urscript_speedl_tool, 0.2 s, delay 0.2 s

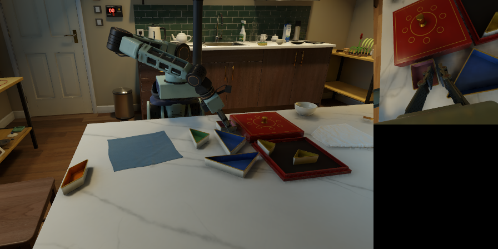R 184 444 1005, 53 84 16, 19 7 -98, 17. Base. Camera 477, 0 40 92, 100 0 0

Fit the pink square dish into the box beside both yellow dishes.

speedl(in_tool([0.000, 0.000, 0.000, 0.00, 0.00, 0.00]), a=5)
rq_move(255)
set_base([0.000, 0.000, 0.00])
